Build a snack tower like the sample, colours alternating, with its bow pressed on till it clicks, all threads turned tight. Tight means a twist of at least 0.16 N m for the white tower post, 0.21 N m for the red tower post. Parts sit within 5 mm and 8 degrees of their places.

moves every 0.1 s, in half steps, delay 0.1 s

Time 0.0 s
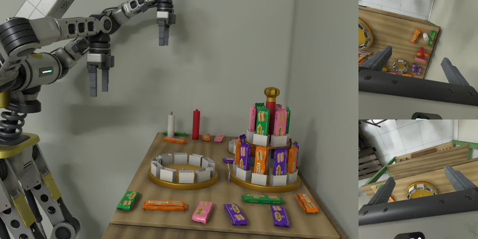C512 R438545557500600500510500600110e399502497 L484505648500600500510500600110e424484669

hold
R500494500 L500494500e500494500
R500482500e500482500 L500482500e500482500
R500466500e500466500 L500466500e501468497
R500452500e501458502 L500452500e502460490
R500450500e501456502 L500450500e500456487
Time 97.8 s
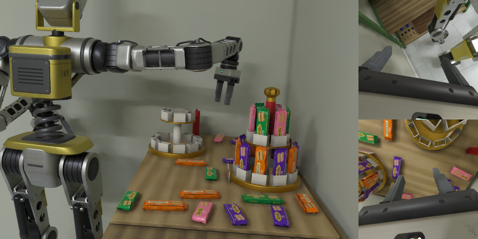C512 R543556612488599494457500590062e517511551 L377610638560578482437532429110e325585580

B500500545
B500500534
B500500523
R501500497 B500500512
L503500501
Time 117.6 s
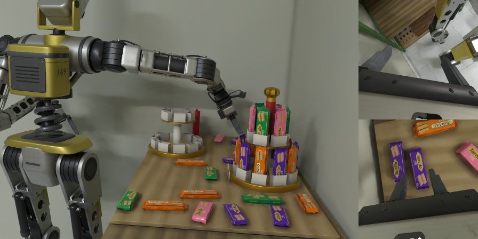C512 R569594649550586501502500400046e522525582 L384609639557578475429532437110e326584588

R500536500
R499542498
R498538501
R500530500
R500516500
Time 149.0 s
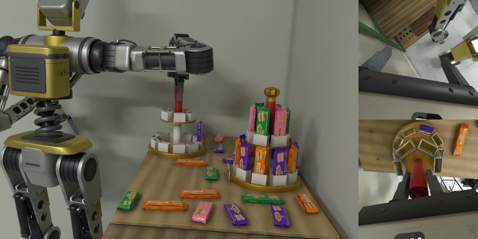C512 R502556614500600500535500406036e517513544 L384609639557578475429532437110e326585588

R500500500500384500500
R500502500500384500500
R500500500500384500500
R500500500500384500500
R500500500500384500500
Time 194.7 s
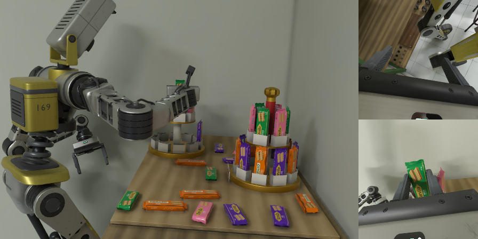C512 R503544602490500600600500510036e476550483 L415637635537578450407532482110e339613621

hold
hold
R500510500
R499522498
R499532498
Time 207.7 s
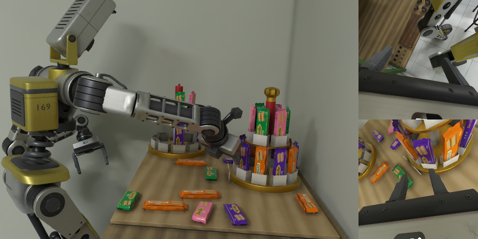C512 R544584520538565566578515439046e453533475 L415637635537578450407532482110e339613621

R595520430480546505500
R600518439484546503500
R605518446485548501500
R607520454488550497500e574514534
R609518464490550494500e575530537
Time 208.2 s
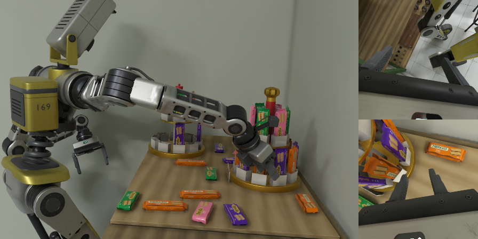C512 R571589501556576534545506411046e470529481 L415637635537578450407532482110e339613621

R609514473494550492500e573546541
R607512483495548489500
R588510489497540488500
R561510493500528491500
R534502497501516493500
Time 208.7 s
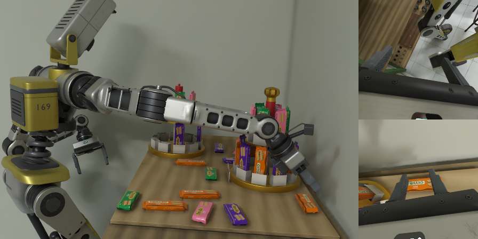C512 R599592494569573502503500400046e489543493 L415637635537578450407532482110e339613621

R514500502
R505498502499502498500
hold
hold
R499516503
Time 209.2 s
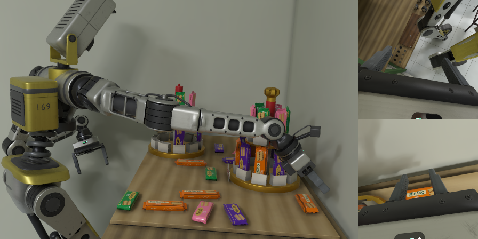C512 R603593494571571497495500400046e492547496 L415637635537578450407532482110e339613621

R499532503
R501546502
R500548500
R494536501
R483520501
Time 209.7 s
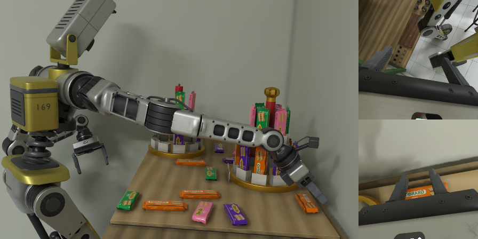C512 R603601494571571497495500400046e493550497 L415637635537578450407532482110e339613621

R471506500
R462500500
R453500503
R446502503
R444502502
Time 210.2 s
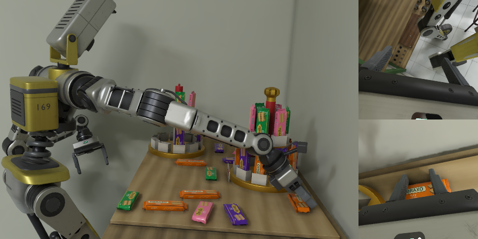C512 R595604494571570497495500400046e488541491 L415637635537578450407532482110e339613621

R444502502
R444502504
R444502504
R444502502
R444502502
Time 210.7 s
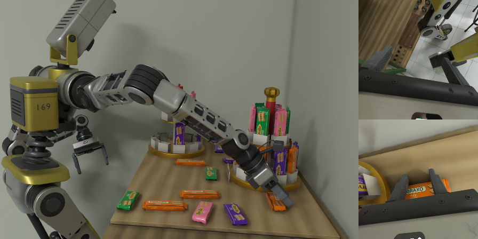C512 R579604495571570497495500400046e480526488 L415637635537578450407532482110e339613621

R444502502
R446502503
R454500502
R463500502
R480502500
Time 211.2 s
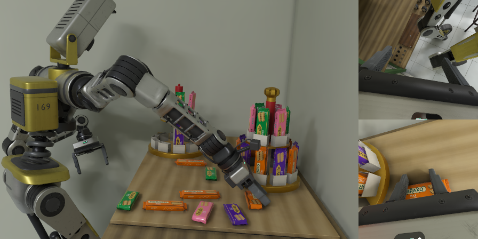C512 R565604496571570497495500400046e470522483 L415637635537578450407532482110e339613621

R493502499
hold
R500502500
R500498500
R503484501
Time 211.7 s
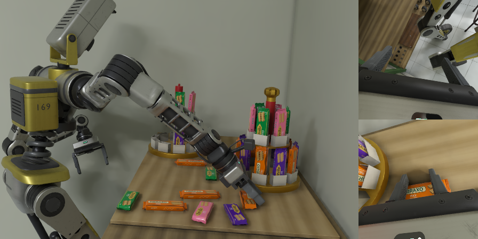C512 R562604496571570497495500400046e468522482 L415637635537578450407532482110e339613621

R504466498501504502500
R498458492506526504500
R491466486512548507500
R484486485519562511500e507496506
R476506487522568514500
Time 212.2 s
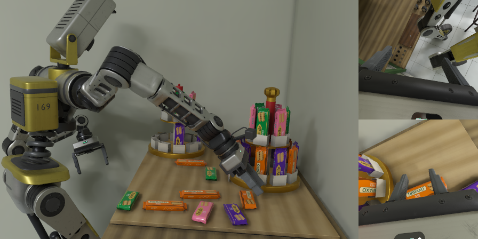C512 R561596494565574485471506405046e467517483 L415637635537578450407532482110e339613621

R474516492524570517500
R478514495527570520500
R479510499530568521500
R480506500531564523500
R485500501533562524500
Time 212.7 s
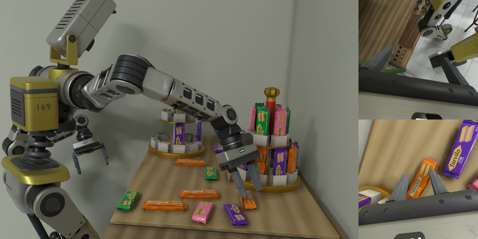C512 R554599492535590472417515446046e472521485 L415637635537578450407532482110e339613621

R490494498536558525500
R494488496536554525500
R497484495535548523500
R501484493527534516500
R501486493518522509500
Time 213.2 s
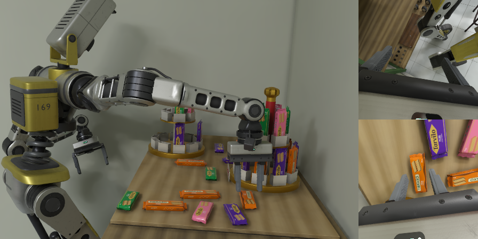C512 R552596492503600495400503498046e479529486 L415637635537578450407532482110e339613621

R500492496509510505500
hold
hold
R500500500498500501500
hold
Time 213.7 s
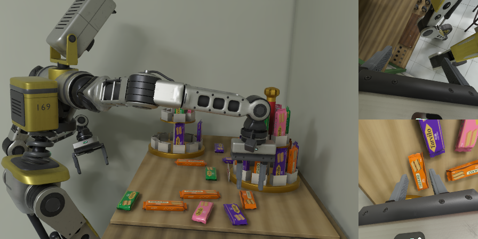C512 R553595491500600500400500504046e481531487 L415637635537578450407532482110e339613621

hold
R499512498
R499526498
R502538499
R500542500
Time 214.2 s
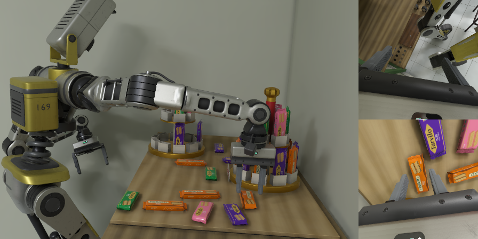C512 R553598491500600500400500505046e481532487 L415637635537578450407532482110e339613621

R500538500
R500528500
R500516500
hold
hold
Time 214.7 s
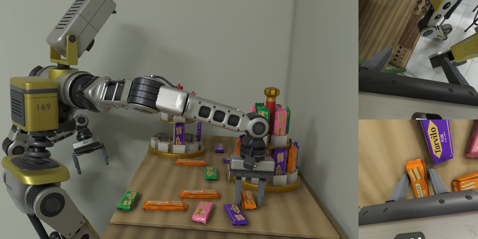C512 R553606491500600500400500505046e483534488 L415637635537578450407532482110e339613621

hold
R500498500499500498497
hold
R500500500500500500497
hold
R502500499500500500497
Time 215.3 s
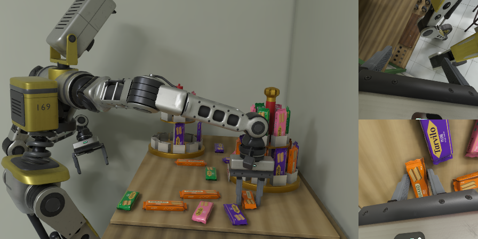C512 R553606491500600500400500505041e482534488 L415637635537578450407532482110e339613621

hold
R500500500500500500497
hold
R500500500500500500497
hold
R500496500
R500486500500500500496
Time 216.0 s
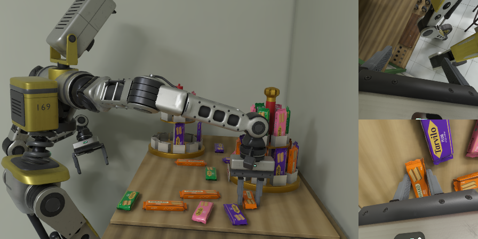C512 R553606491500600500400500505035e483534488 L415637635537578450407532482110e339613621

R500470500500500500508
R498456501
R498454501
R500464500
R502480499
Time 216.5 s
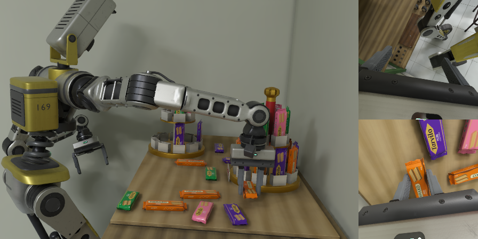C512 R552597491500600500400500505035e481531487 L415637635537578450407532482110e339613621

R500492500
hold
hold
hold
R500498500 L500496500
R500486500e499494498 L500486500e500486500
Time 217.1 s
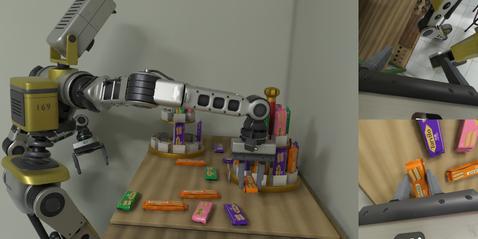C512 R553595491500600500400500505035e481531487 L415637635537578450407532482110e339613621

R500470500e499478498 L500472500e500468500
R500458500e500462500 L500458500e500458500
R500450500e500456500 L500448500e503458501
R500446500e500456500 L500448500e504460503
R500454500e500458500 L500456500e501460502
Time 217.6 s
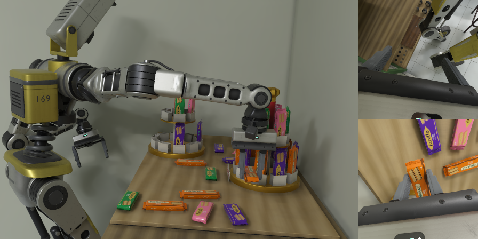C512 R553586491500600500400500505035e481524487 L415628635537578450407532482110e339605621

R500462500e500460500 L500462500e500460500
R500462500e500460500 L500460500e500460500
R500460500e500460500 L500460500e500460500
R500460500e500460500 L500460500e500460500
R500462500e500460500 L500462500e499460498
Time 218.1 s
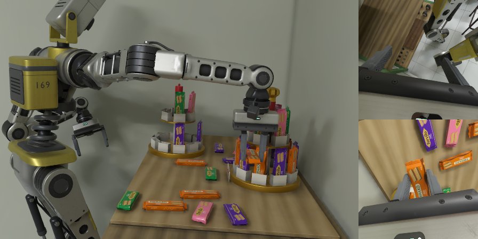C512 R553574491500600500400500505035e481512487 L415616635537578450407532482110e339594621

R500468500e503462501 L500470500e498458496
R500482500e503470501 L500482500e496466497
hold
hold
L500500500
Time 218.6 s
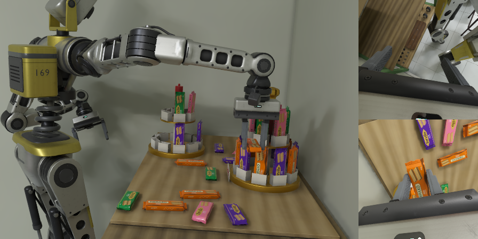C512 R553567491500600500400500505035e481504487 L415610635537578450407532482110e339585621

hold
hold
B500500497
B500500487
B500500472
R499500498 B500500458
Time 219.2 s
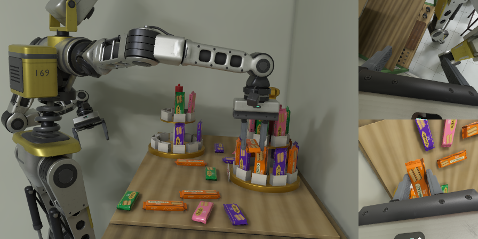C512 R551567488500600499400500506035e479504486 L416610635536578449407532483110e339585622

R498500496 B500500446
B500500437
R499498498500502500500 L502500499 B500500432
B500500429
B500500429
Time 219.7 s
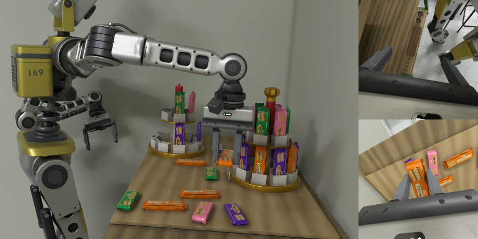C512 R528567457500600500404500527035e457504469 L427610628525578443405532503110e349585632

B500500433
B500500440
B500500449
B500500461
R501500502 B500500475
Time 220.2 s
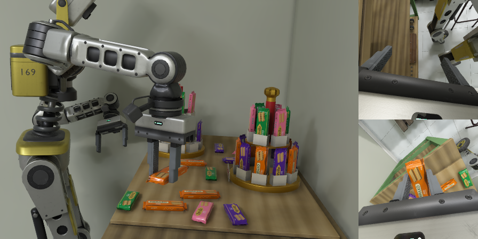C512 R494567427500600500413500550035e429504457 L437610619510578438409532526110e363585641

L498500501 B500500489
R504500503500498500500
hold
L501500502
hold
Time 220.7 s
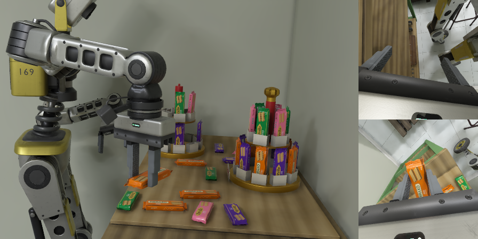C512 R487567423500600500415500553035e423504455 L439610616507578438410532530110e365585642

hold
hold
R503498516501490497500
R510496535501480493500
R516494561502464486500
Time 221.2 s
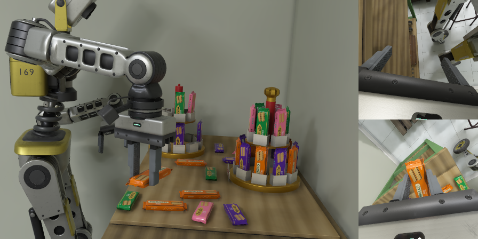C512 R488567426502600500413501549035e422504455 L439610617507578438410532530110e366585642

R522494585504448480500
R523494600504440476500
R524494606505438473500
R522494607504438471500
R521496605503438470500
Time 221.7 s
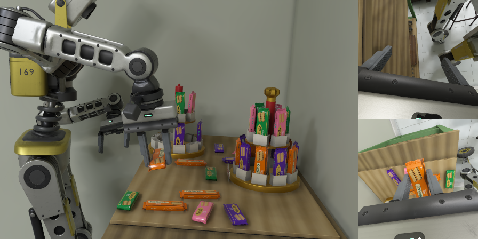C512 R494566451521597508402521500035e413498456 L439610617507578438410532530110e366585642

R518496604501438469500e473510499
R517496605502440466500
R514496604501442464500
R510498606501442464500
R509498607500444462500
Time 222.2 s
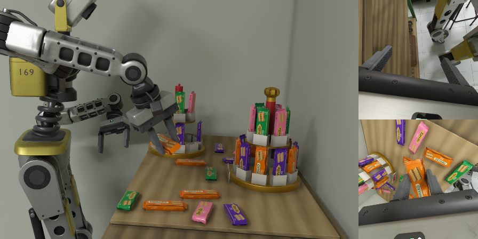C512 R499565480541587526429549449035e407499456 L439610617507578438410532530110e366585642

R509498607501446460500
R506498606500448458500
R504500607499450456500
R500500606500452453500e515530495
R498500607499454452500e524534495
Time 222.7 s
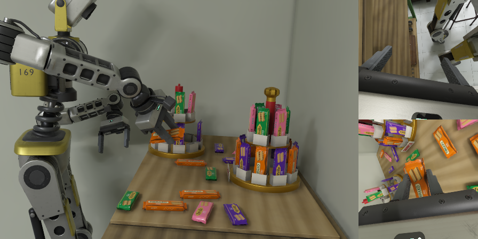C512 R500564509553569550485566426035e407504455 L439610617507578438410532530110e366585642

R496500608499458452500e536534496
R495500611499460452500
R493498612501464451500
R491500613500466449500
R490500613500470449500
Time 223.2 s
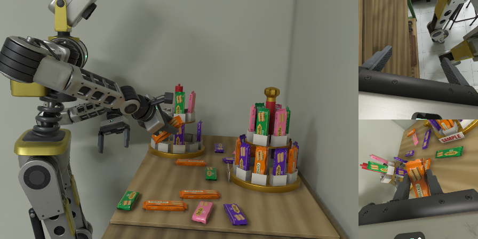C512 R499564539556543571543558431035e418513454 L439610617507578438410532530110e366585642

R486500615502474448500
R484498616502478448500
R485498618500482449500
R485498618499486452500
R483500619497488453500
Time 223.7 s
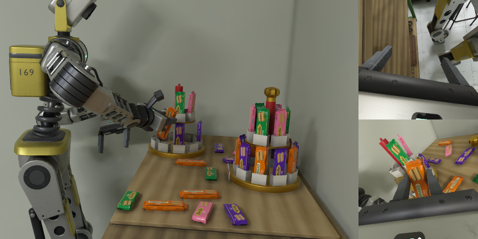C512 R495564572553515583578528445035e444526461 L439610617507578438410532530110e366585642

R481510613496492455500
R483522599497494461500e573562585
R489532561498496477500
R494534525500498491500
R498522505
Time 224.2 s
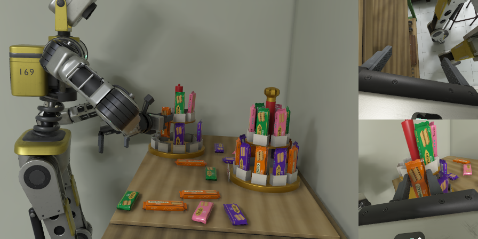C512 R492570596551500586586500449035e465543480 L439610617507578438410532530110e366585642

R500506500500500500500
hold
hold
R500512500500502500500
R499524503
R499532503500502500500
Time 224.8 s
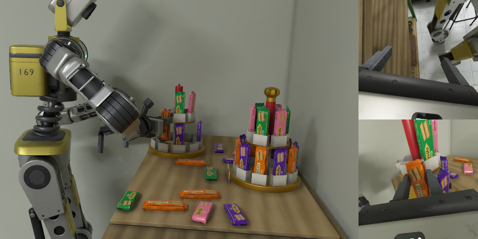C512 R492572596551500586586500449035e465545482 L439610617507578438410532530110e366585642

R500536500
R500534500
R500528500
R500516500
hold
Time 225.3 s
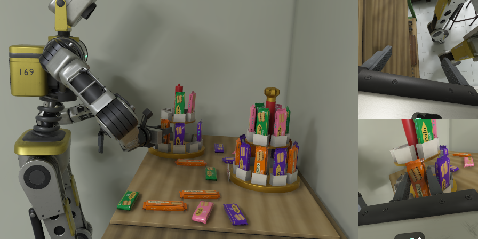C512 R492581596552500585585500448035e465550484 L439610617507578438410532530110e366585642

hold
R500500500500500500511
hold
hold
hold
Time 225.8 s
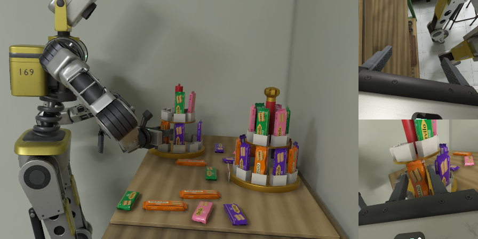C512 R492582596552500585585500448046e465550484 L439610617507578438410532530110e366585642

R499500498
R493500486
R485500469498502501500
R486506451493510508500
R496512440488520517500e478474464
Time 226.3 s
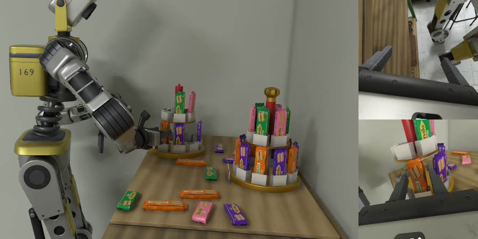C512 R490582592553502585585500447046e463549482 L439610617507578438410532530110e366585642

R517516448485530525500
R535516461483538530500
R541518470481542534500
R543518473481544534500
R541518474481544534500
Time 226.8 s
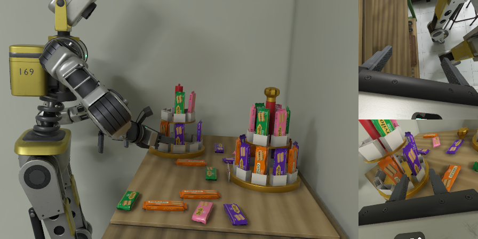C512 R496586579573530561561510422046e461545478 L439610617507578438410532530110e366585642

R540516477482544533500
R538516478482544533500
R539518479481546531500e544498556
R536516483482544528500
R531516485483540526500
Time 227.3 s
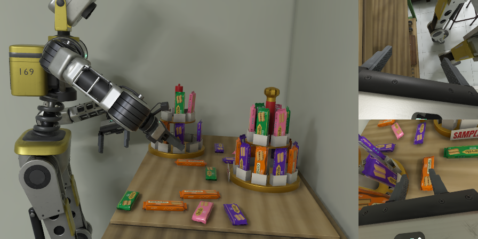C512 R507591573577560521521507402046e471545490 L439610617507578438410532530110e366585642

R520514491487530519500
R513508494491520513500
hold
hold
hold
